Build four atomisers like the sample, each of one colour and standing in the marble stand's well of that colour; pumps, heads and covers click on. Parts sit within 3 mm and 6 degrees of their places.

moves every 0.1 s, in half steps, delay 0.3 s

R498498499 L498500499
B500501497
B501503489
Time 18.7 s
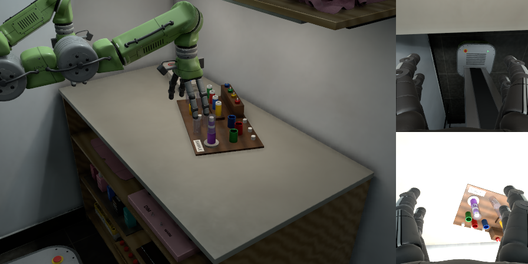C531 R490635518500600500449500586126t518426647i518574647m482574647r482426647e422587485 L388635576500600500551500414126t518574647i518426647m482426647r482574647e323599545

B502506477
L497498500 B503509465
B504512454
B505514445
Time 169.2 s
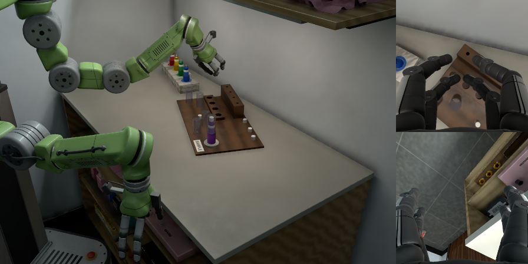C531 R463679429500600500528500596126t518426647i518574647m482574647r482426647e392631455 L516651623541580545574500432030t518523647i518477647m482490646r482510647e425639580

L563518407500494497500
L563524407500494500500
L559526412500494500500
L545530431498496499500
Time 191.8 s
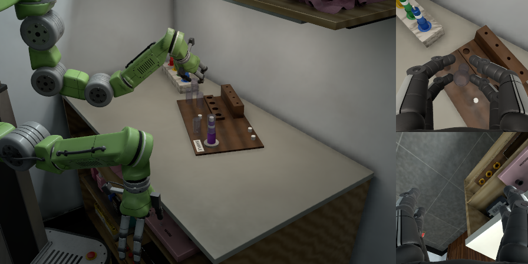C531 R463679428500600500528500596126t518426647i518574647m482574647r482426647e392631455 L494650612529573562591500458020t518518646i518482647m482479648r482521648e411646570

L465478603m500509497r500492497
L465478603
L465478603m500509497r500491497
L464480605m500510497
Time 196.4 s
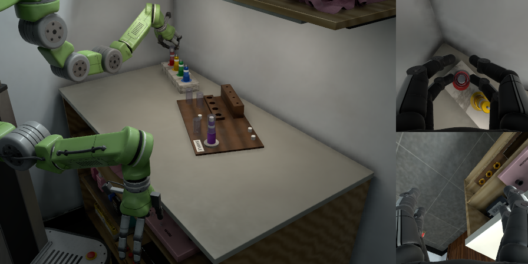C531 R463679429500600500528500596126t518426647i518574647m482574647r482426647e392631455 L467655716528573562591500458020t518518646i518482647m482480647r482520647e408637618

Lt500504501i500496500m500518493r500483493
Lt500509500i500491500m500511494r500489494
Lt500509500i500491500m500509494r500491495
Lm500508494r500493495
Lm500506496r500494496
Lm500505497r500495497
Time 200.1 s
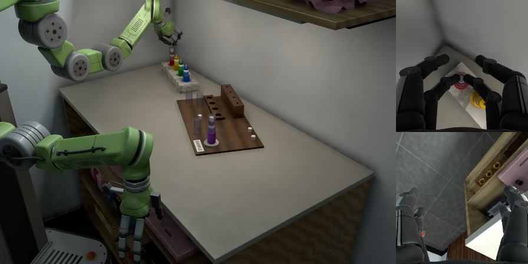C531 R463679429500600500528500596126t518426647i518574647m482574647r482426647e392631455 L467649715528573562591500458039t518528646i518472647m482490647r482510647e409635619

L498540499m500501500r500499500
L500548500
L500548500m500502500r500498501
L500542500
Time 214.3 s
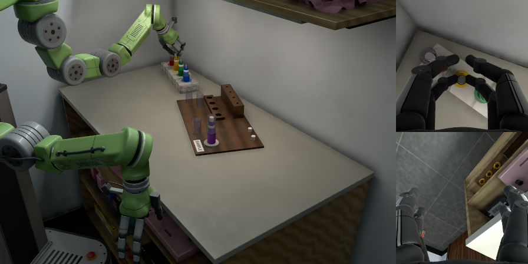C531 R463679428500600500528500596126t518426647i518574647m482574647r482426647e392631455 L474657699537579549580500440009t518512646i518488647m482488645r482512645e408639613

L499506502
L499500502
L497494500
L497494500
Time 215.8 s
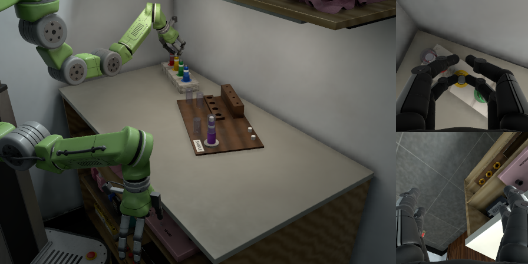C531 R463679429500600500528500596126t518426647i518574647m482574647r482426647e392631455 L474656700536580548580500440009t518512646i518488647m482487645r482512645e408638614

Lt500503500m500491500r500510500
Lm500497502r500504503
Lm500500503r500501504
Lr500498503
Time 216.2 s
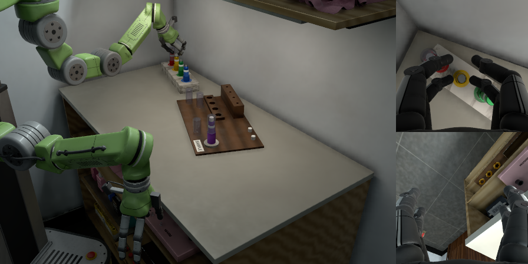C531 R463679429500600500528500596126t518426647i518574647m482574647r482426647e392631455 L474656699536580548580500440028t518522646i518478647m482478643r482522642e408638613

Lm500502501
Lr500498501
Lm500501501
Lr500499500
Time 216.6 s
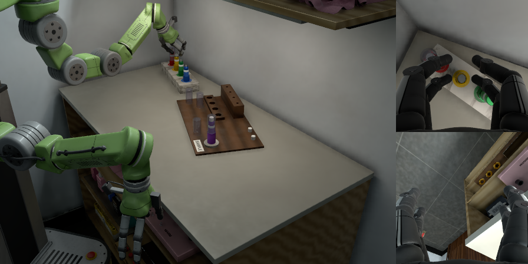C531 R463679429500600500528500596126t518426647i518574647m482574647r482426647e392631455 L474656699536580548580500440030t518523646i518477647m482476646r482524646e408638613

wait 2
L498474499t500498500i500504499m500504499r500496499
L500454493t500490497i500515495m500514495r500486495
L516448465500504500500t500497499i500505499m500505499r500495499
L531462431500506500500t500502501i500498501m500498501r500503501
L544476409500508500500t500505502
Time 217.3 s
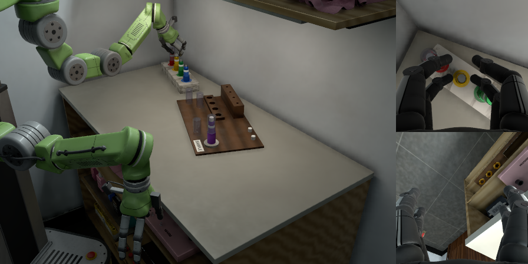C531 R463679429500600500528500596126t518426647i518574647m482574647r482426647e392631455 L474653699536580548580500440027t518521646i518479646m482479646r482521646e409636614

L548490399500508500500i500495501
L550496398500510500500
L548500399500510500500
L548502399499510502500m500499500
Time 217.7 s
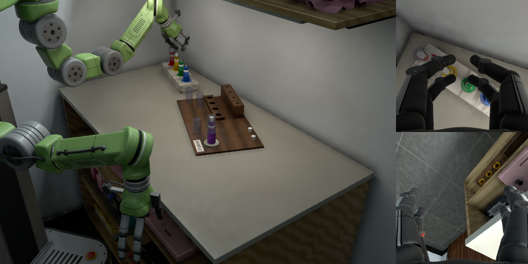C531 R463679428500600500528500596126t518426647i518574647m482574647r482426647e392631455 L481646685538580547577500437024t518521647i518481646m482481646r482520646e412637607

L548502399497510500500
L548502399498510499500
L548502399500510500500
L550506398500508500500
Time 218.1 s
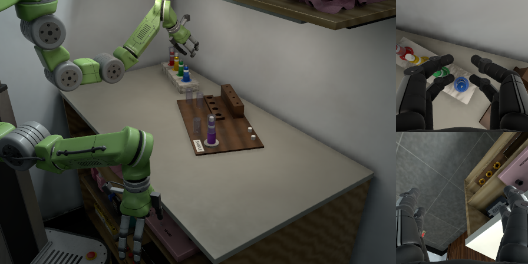C531 R463679429500600500528500596126t518426647i518574647m482574647r482426647e392631455 L492647665541580544573500432026t518521647i518479646m482479646r482521646e414639597

L550504398498510499500
L548506399498510499500
L547506401500510500500
L548508399500510500500
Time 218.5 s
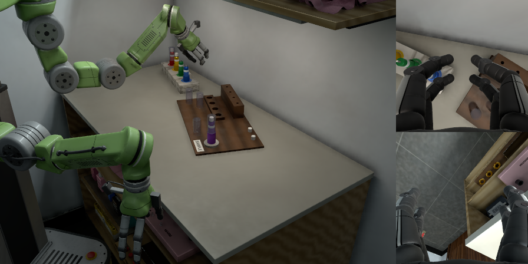C531 R463679429500600500528500596126t518426647i518574647m482574647r482426647e392631455 L502648644544580542569500427026t518521647i518479646m482479646r482521646e417641588

L548508399500510500500
L548508399498510499500
L547506401498508499500
L547508401500508500500
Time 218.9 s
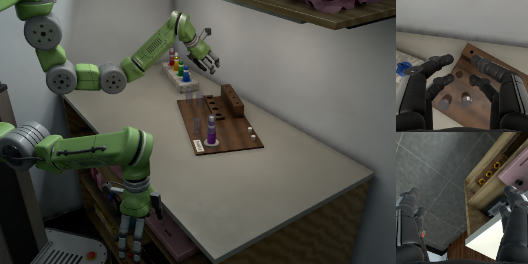C531 R463679429500600500528500596126t518426647i518574647m482574647r482426647e392631455 L511649626546580539564500423026t518521647i518479646m482479646r482521646e420641582

L548508399500510500500
L548512399500510500500
L548510399498510499500
L547512401498510499500
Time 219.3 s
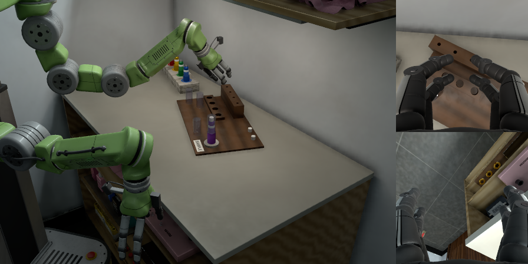C531 R463679428500600500528500596126t518426647i518574647m482574647r482426647e392631455 L522651605548580536560500420026t518521647i518479646m482479646r482521646e425640574

L547512401500510497500
L547514401500510497500
L547516401498510499500
L546518402500510500500
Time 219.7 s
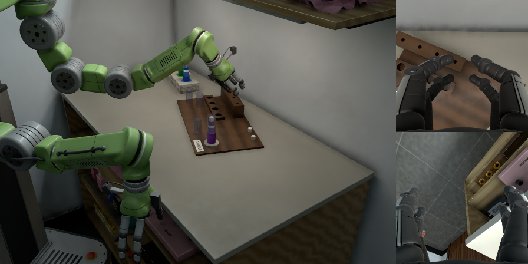C531 R463679428500600500528500596126t518426647i518574647m482574647r482426647e392631455 L532654585550580533554500416026t518521647i518479646m482479646r482521646e431637566

L544520406500510500500
L535524424498508499500
L523524448498506499500
L510514475
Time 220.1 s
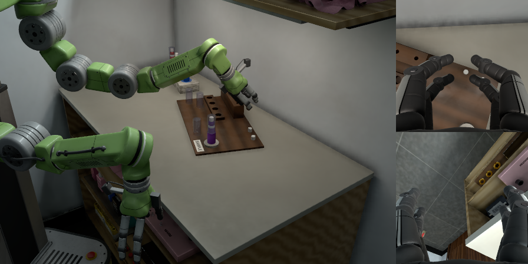C531 R463679428500600500528500596126t518426647i518574647m482574647r482426647e392631455 L543658564552580529549501413026t518521647i518479646m482479646r482521646e437633557

L502502494500502497500
hold
hold
L497498500
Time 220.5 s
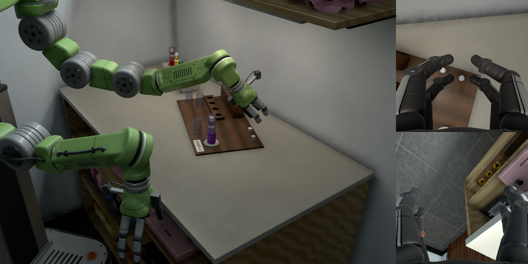C531 R464679428500600500528500596126t518426647i518574647m482574647r482426647e392631455 L548662552553580527545501411026t518521647i518479646m482479646r482521646e441629552

hold
L497500500
L499500502
hold
hold
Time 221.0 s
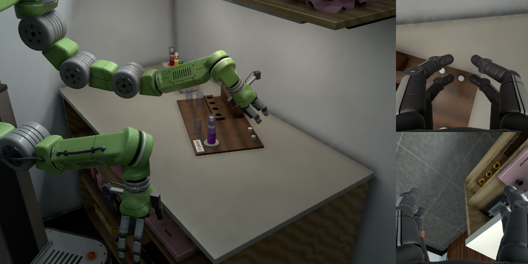C531 R463679428500600500528500596126t518426647i518574647m482574647r482426647e392631455 L548663552554580527545500411026t518521647i518479646m482479646r482521646e441630552

hold
L497508500
L497520500
L496540499
L497554500
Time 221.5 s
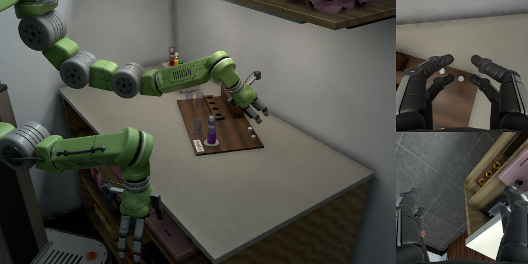C531 R463679428500600500528500596126t518426647i518574647m482574647r482426647e392631455 L549663552554580527545500411026t518521647i518479646m482479646r482521646e441630552

L497562500
L497560500
L497544500
L497526500
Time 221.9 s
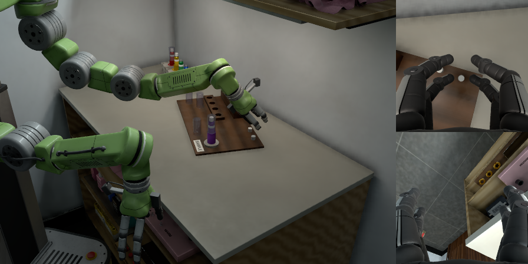C531 R463679428500600500528500596126t518426647i518574647m482574647r482426647e392631455 L548670552554580527545500411026t518521647i518479646m482479646r482521646e440633552

hold
hold
hold
hold
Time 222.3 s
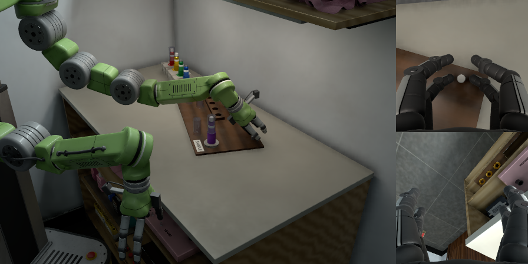C531 R463679428500600500528500596126t518426647i518574647m482574647r482426647e392631455 L549680552554580527545500411026t518521647i518479646m482479646r482521646e439636552

Lt500497500i500502500m500502500r500498500
Lt500495500i500504500m500504500r500496500
Lt500495500i500504500m500504500
Lt500495500i500504500m500504500r500496500
Lt500496500i500504500m500505500r500496500
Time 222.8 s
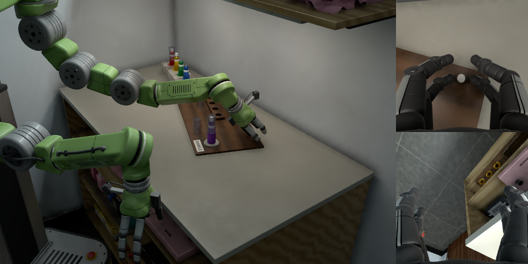C531 R463679428500600500528500596126t518426647i518574647m482574647r482426647e392631455 L548680552554580527545500411022t518519647i518480646m482481646r482520646e439636552

Li500504500r500496500
Li500501500m500501500r500499500
Lt500495498i500506498m500506498r500494498
L496496502t500492496i500511495m500511495r500489495
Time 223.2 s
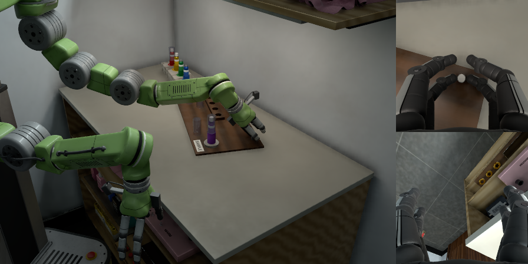C531 R463679428500600500528500596126t518426647i518574647m482574647r482426647e392631455 L548680552554580527545500411012t518513647i518485646m482485647r482515646e439636552

L491482513t500489495i500515493m500516493r500485493
L482468529500498500500i500511496
L467460555500496500500t500498499i500503499m500510496r500490496
L455460579500494500500t500504502i500495502m500502499r500498500
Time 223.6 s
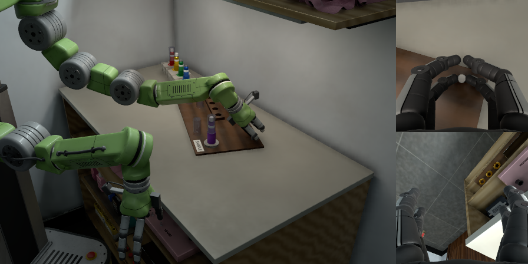C531 R463679428500600500528500596126t518426647i518574647m482574647r482426647e392631455 L548679553554580527545500411000t518506644i518494643m482487646r482513645e439637553

L448462596500494500500
L445466599500492500500m500503499
L444470598502492501500t500497499i500504499m500509497r500491497
L444472598500492503500t500492497i500511496m500515494r500485494
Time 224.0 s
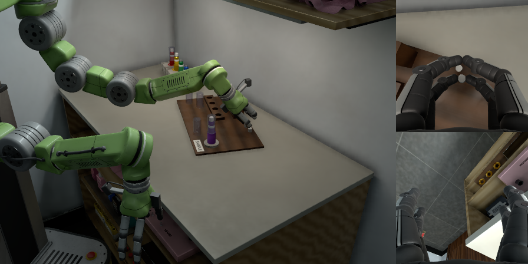C531 R463679428500600500528500596126t518426647i518574647m482574647r482426647e392631455 L541672565554580528547499412000t518508645i518492644m482486646r482514646e434640557

L446472599500492503500t500492497
L446472599500492500500t500506502i500494503m500500501r500499501
L444474600500492500500
L443476599502492501500m500501501
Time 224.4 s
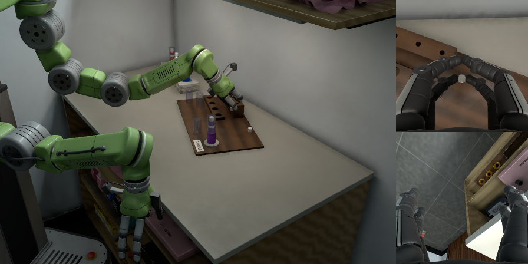C531 R463679428500600500528500596126t518426647i518574647m482574647r482426647e392631455 L529666587552580531552500414000t518506644i518494643m482487645r482513646e425645568

L444476598502494501500
L445476596502492501500r500497499
L444476598500492500500
L444478598500492500500m500503499
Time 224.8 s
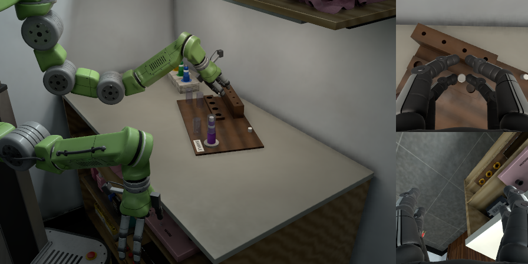C531 R463679428500600500528500596126t518426647i518574647m482574647r482426647e392631455 L519661605550580533555500417008t518512646i518488646m482486647r482514647e420646573

L444480598502492501500m500504499r500496499
L444478598502492501500
L444480598500494500500m500504499
L444480598500494500500r500496499
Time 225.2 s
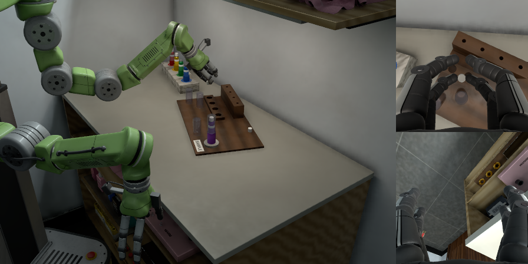C531 R463679428500600500528500596126t518426647i518574647m482574647r482426647e392631455 L507657628549580536560500420009t518512646i518488646m482486647r482514647e414646582

L444480598500492500500m500505498
L444482598502492501500r500495498
L444484598502492501500
L444486598500492500500m500505498
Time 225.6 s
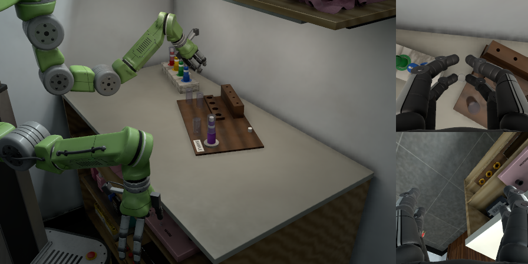C531 R463679429500600500528500596126t518426647i518574647m482574647r482426647e392631455 L496653648547580538563499423009t518512646i518488646m482486647r482514647e411645591

L444488598500492500500r500495498
L443492595500494500500
L455500576502494501500m500506498r500494498
L467508553
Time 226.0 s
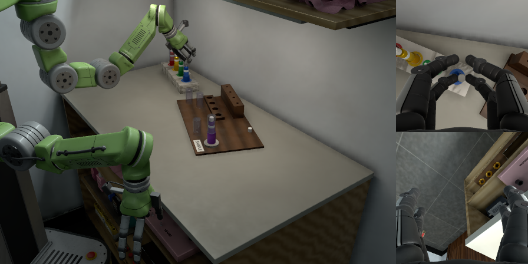C531 R463679429500600500528500596126t518426647i518574647m482574647r482426647e392631455 L486651666545580540567499426009t518512646i518488646m482486647r482514647e409643597

L481506526
L493502507501498498500
hold
hold
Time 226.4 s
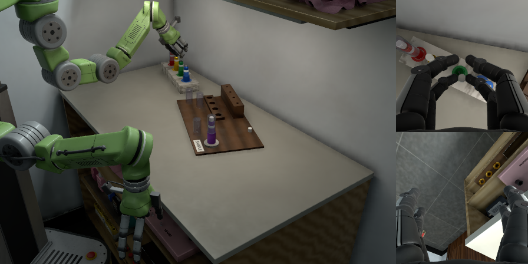C531 R463679429500600500528500596126t518426647i518574647m482574647r482426647e392631455 L478651680543580541569500428009t518512646i518487646m482486647r482514647e407641605

Lm500507497r500493497
hold
L500498503
L509498509
L511500513
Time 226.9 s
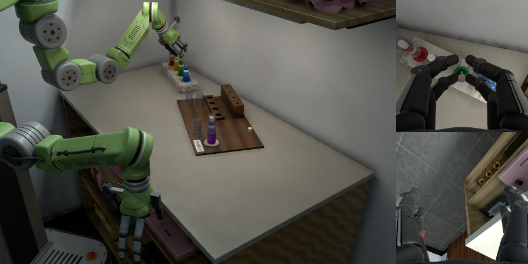C531 R463679429500600500528500596126t518426647i518574647m482574647r482426647e392631455 L478652681543580542570500428009t518512646i518487646m482487647r482513647e407641605

L507502507m500507497r500492497
L500508503m500508497
L498514499
L497512498
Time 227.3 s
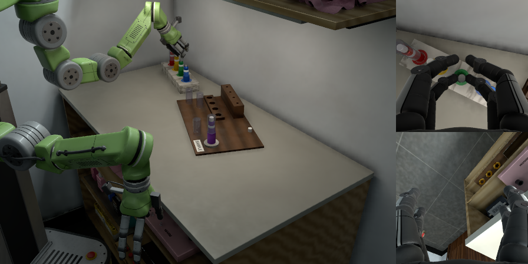C531 R463679429500600500528500596126t518426647i518574647m482574647r482426647e392631455 L480652682543580542570500428009t518512646i518487646m482487647r482513647e408640606

hold
L498502499
hold
hold
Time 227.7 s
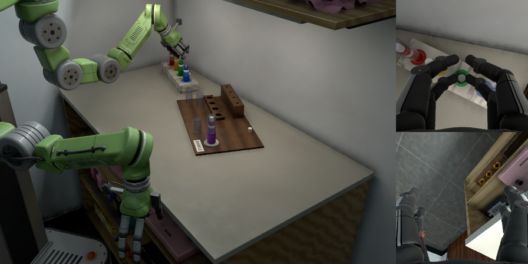C531 R463679428500600500528500596126t518426647i518574647m482574647r482426647e392631455 L480654683543580542570500429009t518512646i518487646m482487647r482513646e408641606

Lm500509497
Lm500518491r500483491
Lm500520490r500480490
hold
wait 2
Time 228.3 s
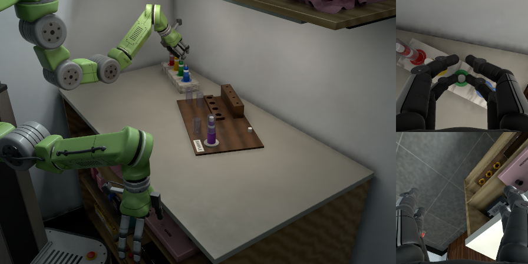C531 R463679429500600500528500596126t518426647i518574647m482574647r482426647e392631455 L480655683543580542570500429009t518512646i518487646m482487646r482513646e408641606

hold
hold
hold
hold
hold
Lm500518491r500482491
Lm500520490r500480490
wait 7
L498504499
L498510499
L498518499
L497526500
L497528500
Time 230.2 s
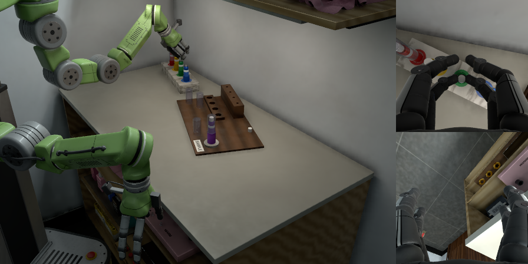C531 R463679428500600500528500596126t518426647i518574647m482574647r482426647e392631455 L480655683543580542570500429009t518512646i518487646m482488645r482512645e407642606

L498526499
hold
hold
L499516502
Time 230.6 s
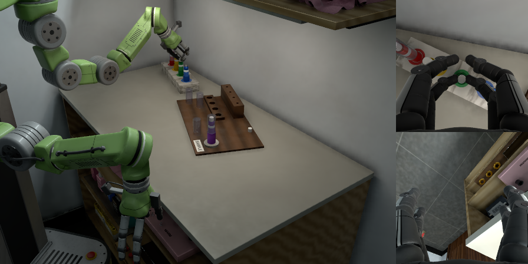C531 R463679428500600500528500596126t518426647i518574647m482574647r482426647e392631455 L480657683544579543570500428009t518512646i518487646m482488645r482512645e407643605

L499506502
L499500502
L497494500
L497494500
